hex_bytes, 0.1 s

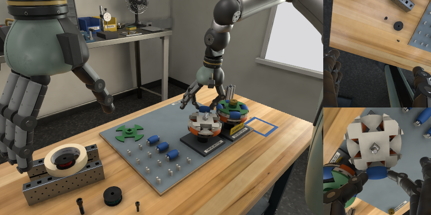R 158 370 684, -5 100 0, -99 -5 9, 33, tips 0 -25 144, 23 81 144, 0 26 147, -23 78 145. L -135 175 262, 0 100 0, 58 0 81, 126, tips 0 76 145, 23 -74 147, 0 -74 147, -23 -74 147. Base. Camera 513, 0 49 87, 100 0 0

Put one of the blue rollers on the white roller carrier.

7FF7FE81C800800800DA1800800800800800800800800800800800800800800800800800800000800800800800800800800800800800800800800800800
